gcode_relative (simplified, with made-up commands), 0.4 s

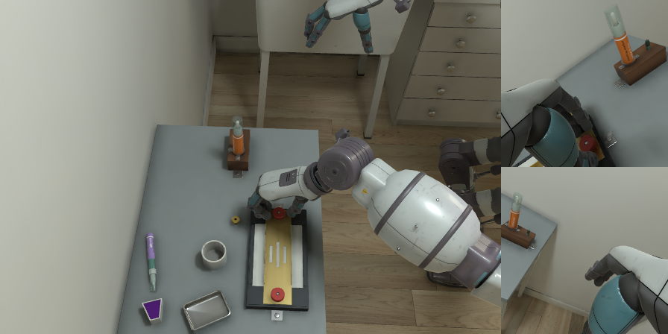R 597 65 177, 0 0 -100, 100 0 0, 119, tips 21 -14 152, 30 130 154, 6 130 155. L 668 485 46, 0 -1 -100, -100 -10 1, 33, tips 22 -31 153, 33 -85 155, 8 -85 154. Base. Camera 608 1097 1054, 12 -57 -81, -98 -20 0

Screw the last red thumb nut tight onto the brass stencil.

T2 G91 G1 X0.4 Y0.3 Z-1.7 A-0.1 B-0.3 C4.3 S21.1
T2 M100 (thumb) -1.1 -1.3 0.2
T2 M100 (index) 0.0 9.1 0.1
T2 M100 (middle) 0.8 8.0 0.0
